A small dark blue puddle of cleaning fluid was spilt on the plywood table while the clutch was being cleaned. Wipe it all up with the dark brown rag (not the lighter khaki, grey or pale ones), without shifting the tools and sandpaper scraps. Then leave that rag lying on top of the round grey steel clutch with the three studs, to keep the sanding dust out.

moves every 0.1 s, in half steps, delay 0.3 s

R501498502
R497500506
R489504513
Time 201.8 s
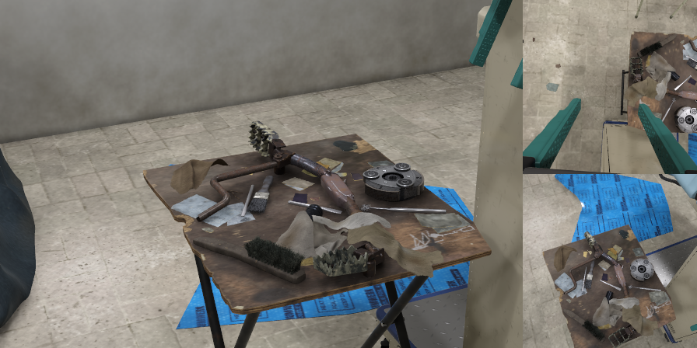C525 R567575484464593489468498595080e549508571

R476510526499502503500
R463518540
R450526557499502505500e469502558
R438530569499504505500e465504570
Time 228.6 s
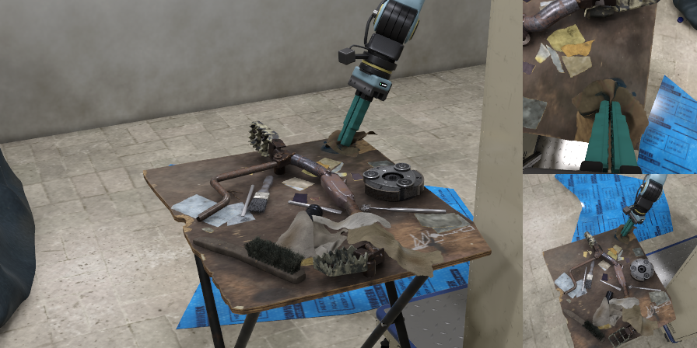C525 R531652614459589480457501590003e595563702

R487500498
R489500497
R492500498
R495500499
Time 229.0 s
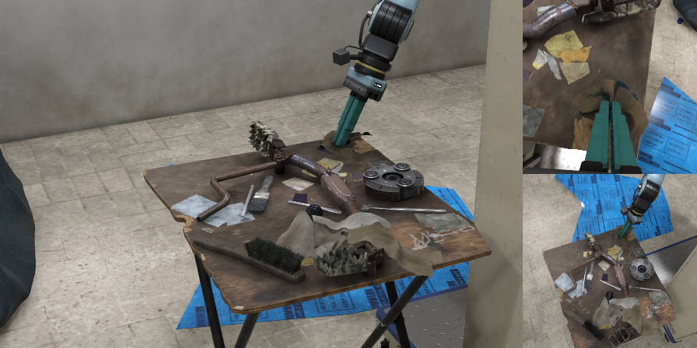C525 R529652613459589480457501590003e594564702

R496498500
R497488499
R499474498
R501452497e496480509
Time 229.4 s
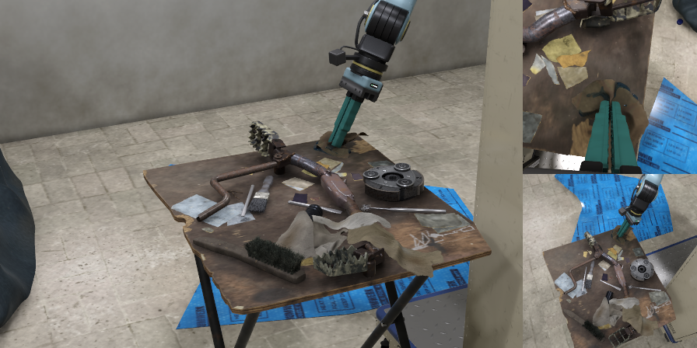C525 R527652613459589480457501590003e592564701

R501434495e493472511
R507428477500494500500e477468509
R511432456500484500500e461474497
R518448432500476500500e445486486
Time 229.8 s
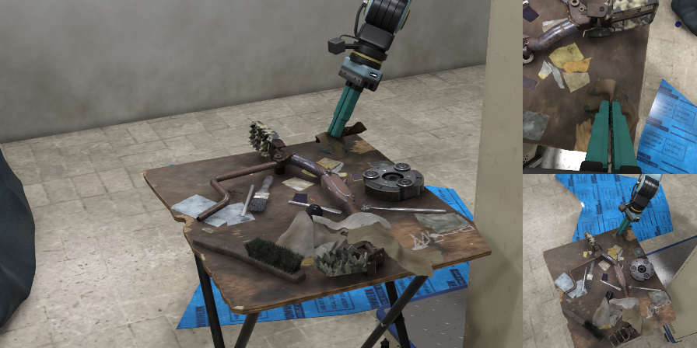C525 R527645613459589480457501590003e591561703

R523464412500470500500e431496473
R523474410500468500500e426500465
R522478420500472500500e435504464
R518484440500480500500e452504470
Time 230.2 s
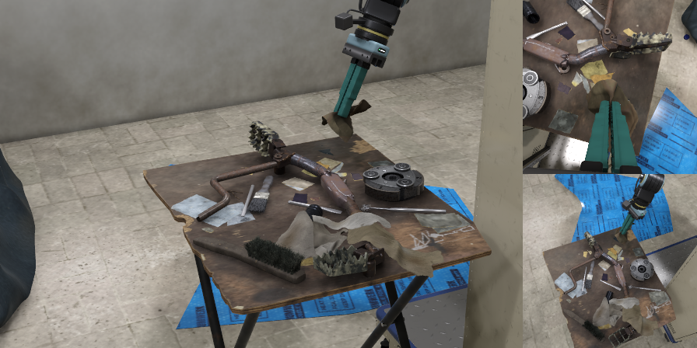C525 R530632602462589475446500584003e584556702

R511488463500486500500e471502482
R506494483e486500492
hold
R500500500
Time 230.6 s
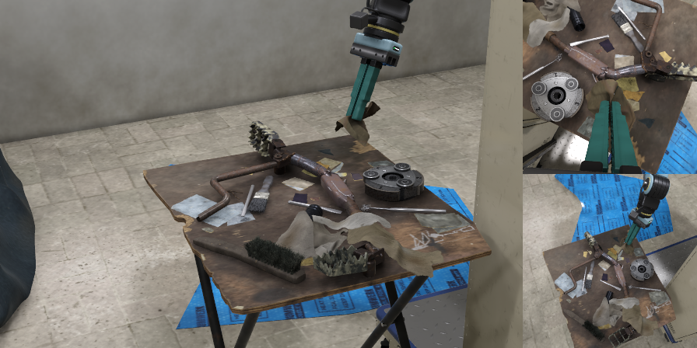C525 R535628587467589469431500573003e570556695

hold
hold
hold
hold
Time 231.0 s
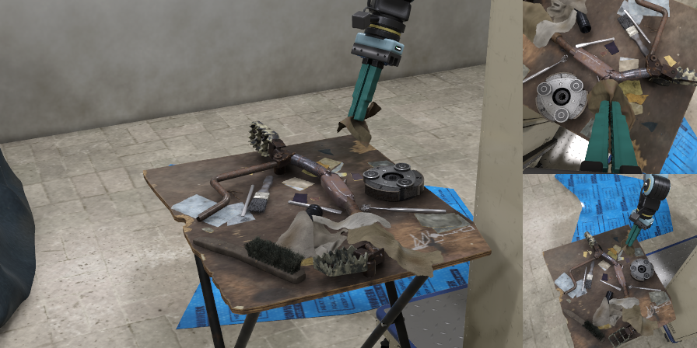C525 R535628586468589468430500571003e568556694

R499498503
hold
hold
hold
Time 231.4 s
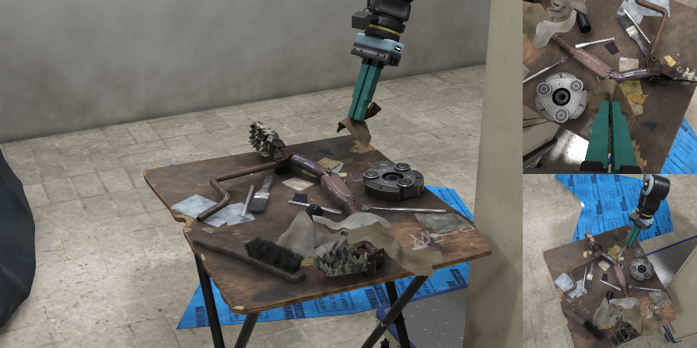C525 R535628586468589468430500571003e568556694

hold
hold
hold
hold
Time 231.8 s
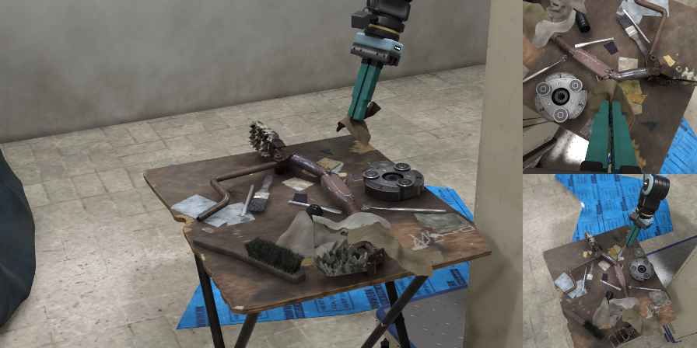C525 R535628586468589468430500571003e568556694

hold
hold
hold
hold
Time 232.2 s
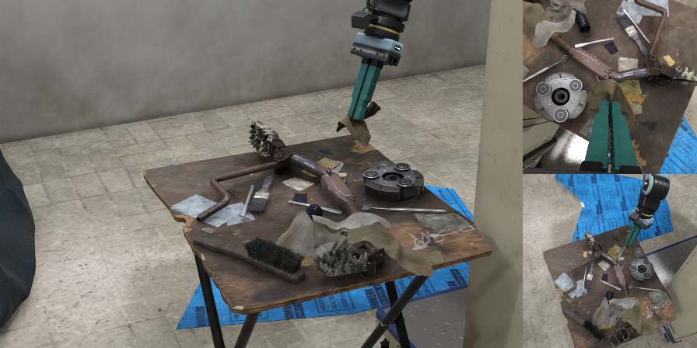C525 R535628586468589468430500571003e568556694

R499500505498496501500
R498502513498492501500
R495506526498484501500
R493506535497474502500e509436532
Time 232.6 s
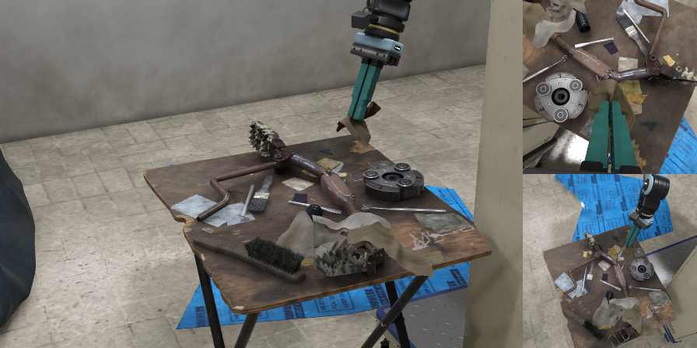C525 R535628586468589468430500571003e568556694

R491508545497468502500e507418535
R489510553497466502500e498406529
R488510554495466503500e479388515
R488508551494464501500e451372492
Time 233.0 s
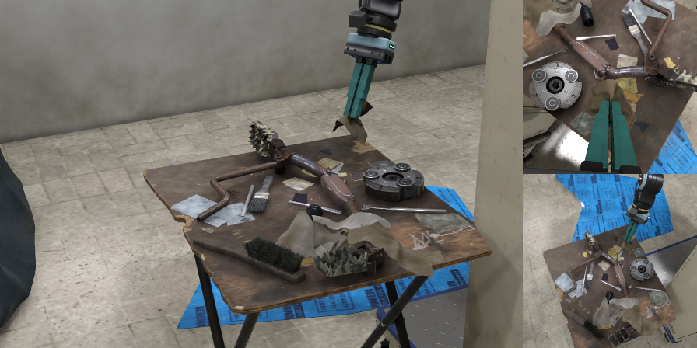C525 R534629592472588462420500560003e570547699

R491512547494464501500e431372469
R490516543495468503500e429398454
R493530535497476502500e446450460
R495544524498488501500
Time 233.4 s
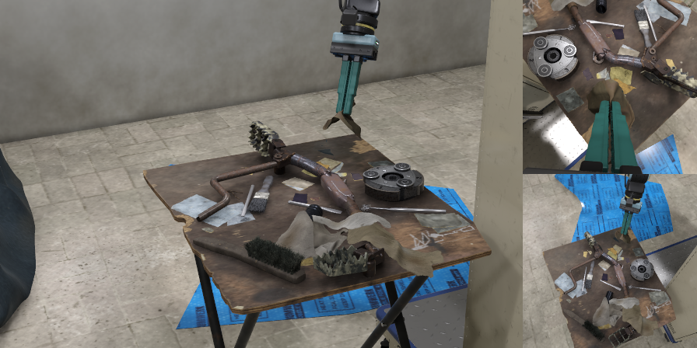C525 R531632603481586453407501538003e565524702

R498556513500496500500
R501558502
R501548497
R502538499
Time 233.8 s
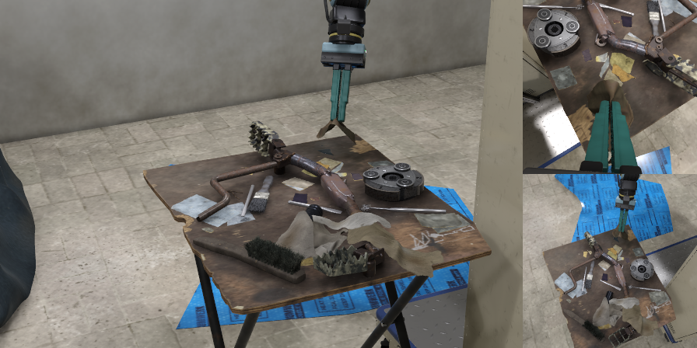C525 R529640610487585448403500524003e555513695

R501528502
R500522500
R498512501
R496504500
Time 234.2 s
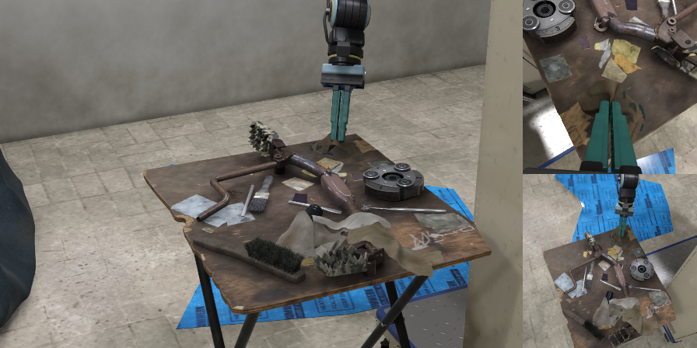C525 R529650610487585448403500524003e554522694

R492500502
R492500502
R493500504
R490500503
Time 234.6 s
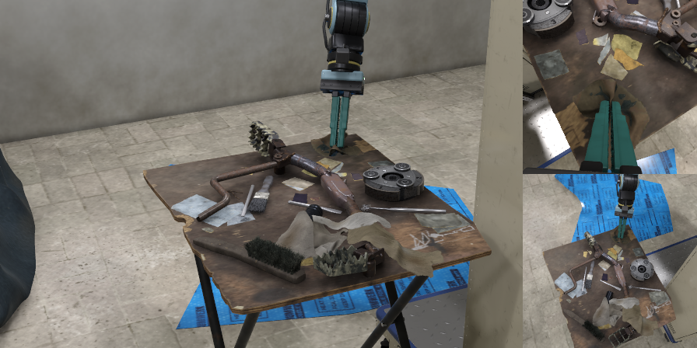C525 R529652610487585448403500524003e554525694

R490500503
R490500503
R490500503
R489500504500500500500
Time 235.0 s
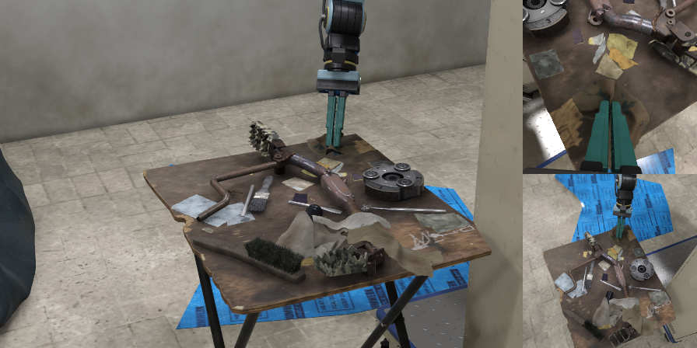C525 R527652611487585448403500524003e553524693

R490500506
R491500505
R492500502
R492500502
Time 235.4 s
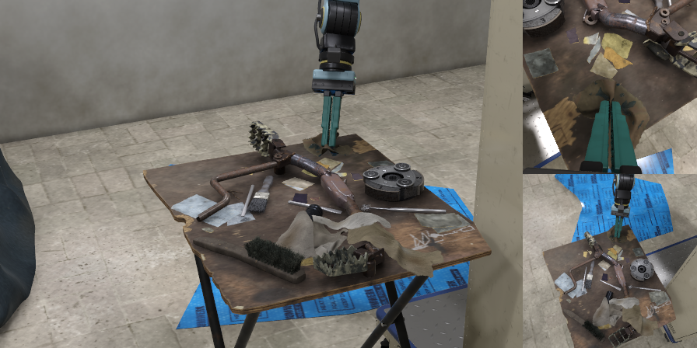C525 R525652612487585448403500524003e551523691

R495500503
R497498502
R498490501
R500478500
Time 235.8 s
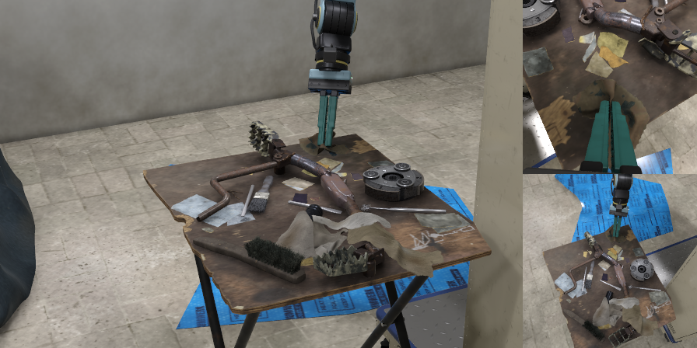C525 R523652612488585448403500523003e549522690

R500460500
R501442497
R504432491
R511432479
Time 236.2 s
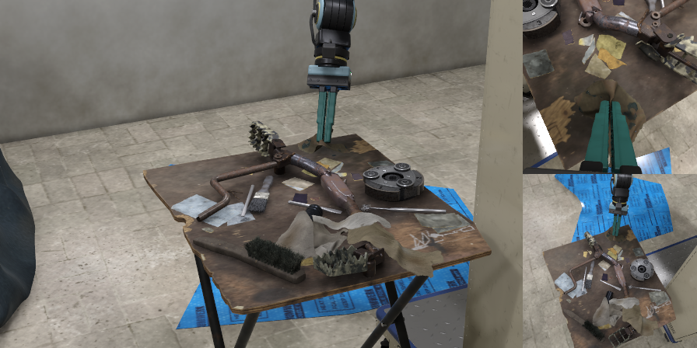C525 R523649612487585448403500524003e549520690

R521444457502506499500
R531458438505510497500
R535470426506512499500
R536478423506512499500
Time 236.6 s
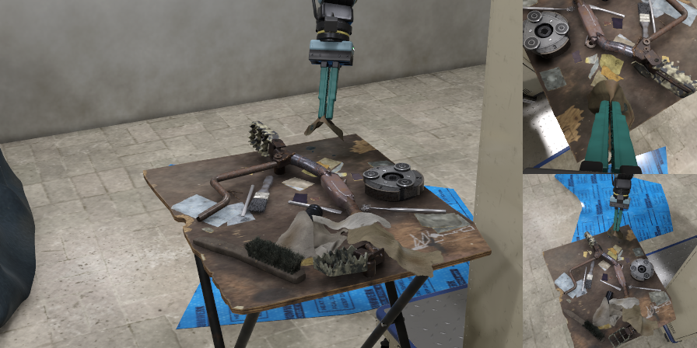C525 R524636609487585449403500524003e550508690

R533484430503512498500e505574501
R528486437503508498500e495562491
R521490457503506501500e494544490
R513494474e494526490
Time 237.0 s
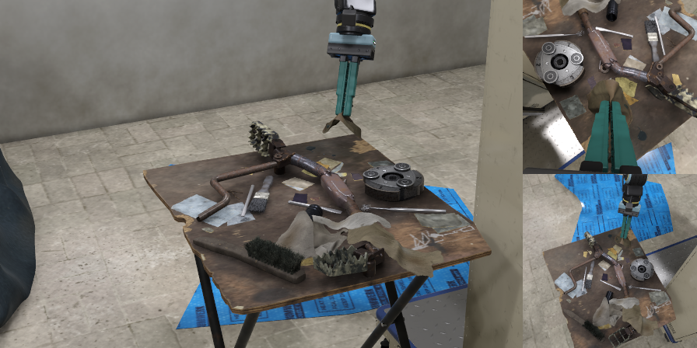C525 R532630594484587454406500533003e553516694

R505496488500502500500e498512497
hold
hold
hold
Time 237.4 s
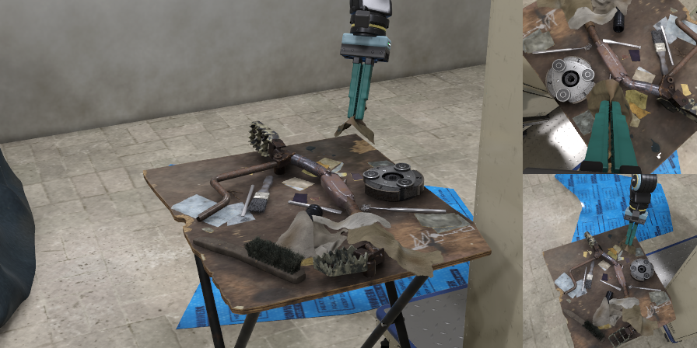C525 R536628586483588456407500536003e552526692

hold
hold
hold
hold
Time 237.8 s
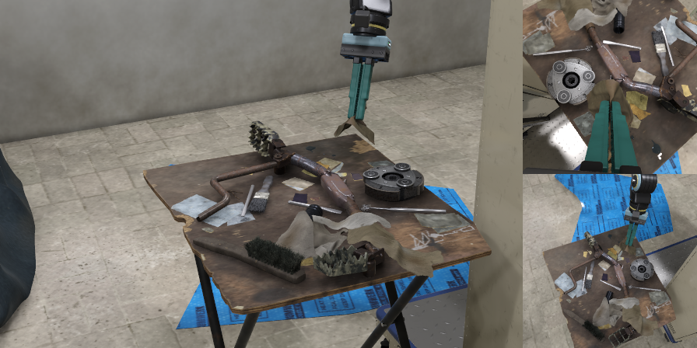C525 R536628586483588456407500537003e552527692

hold
hold
R498500508500496500500
R495504519500492500500
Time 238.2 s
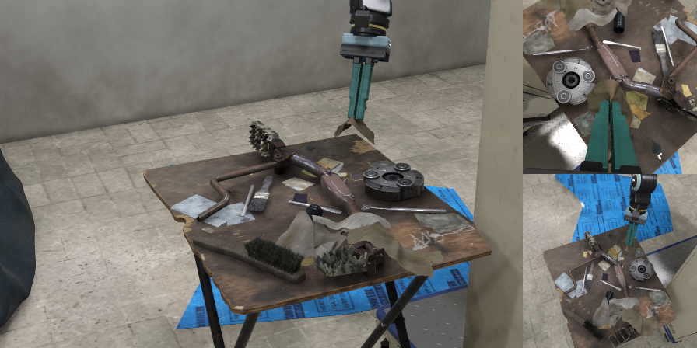C525 R536628586483588456407500537003e552527692

R487506538497484499500
R481508555496476500500
R475510568494470501500e462388460
R472514575494466501500
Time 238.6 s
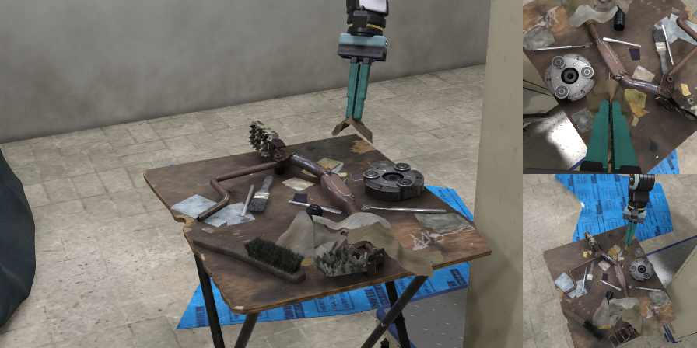C525 R535629588485588455405500533003e552524692

R472514575496464500500
R475518568496466500500
R483532550496478500500
R491548531497488499500
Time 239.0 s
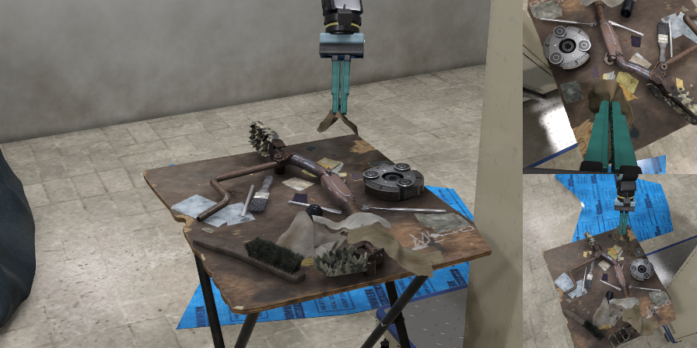C525 R529632604495586449401500510003e545503685

R496558514
R499558503
R502548499
R502538499
